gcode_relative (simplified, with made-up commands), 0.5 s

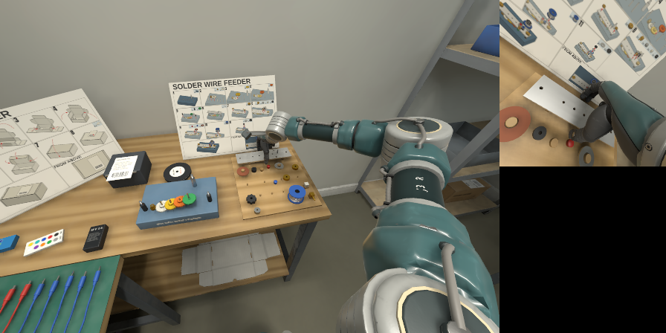R 616 -408 31, 0 0 -100, 94 -33 0, 70, tips 15 4 125, 24 89 125, 6 90 125, -10 40 66, -21 39 60. Base. Head -31 44. Camera 124 -48 553, 61 -37 -70, -52 -86 0

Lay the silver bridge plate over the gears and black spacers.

G91 G1 X-0.1 Y-0.6 Z-1.2 A0.0 B0.0 C0.0 S62.4
M100 (thumb) 0.3 3.3 0.0
M100 (index) 0.0 -5.9 0.0
M100 (middle) 0.0 -4.9 0.0
